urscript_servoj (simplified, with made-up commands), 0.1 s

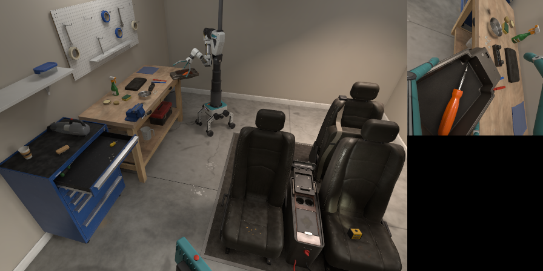R joints 14 -23 -40 102 -40 -94 94, 577 77 643, 67 -9 -74, 26 -90 35, 175, tips 0 -102 194, 108 63 182, -98 61 189. Torso joints 492. Base. Camera 1716 2577 1748, -40 -69 -60, -86 50 0
servoj([0.2411, -0.4094, -0.7001, 1.7760, -0.6978, -1.6404, 1.6467])
rq_move(0)
set_thumb([0.000, -0.102, 0.194])
set_index([0.108, 0.063, 0.182])
set_middle([-0.098, 0.061, 0.189])
set_torso([0.492])
set_base([0.000, 0.000, 0.0000])

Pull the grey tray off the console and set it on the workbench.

servoj([0.2448, -0.4147, -0.6999, 1.7725, -0.6994, -1.6487, 1.6441])
set_thumb([0.000, -0.082, 0.199])
set_middle([-0.080, 0.041, 0.199])
set_base([-0.005, -0.031, -0.0328])
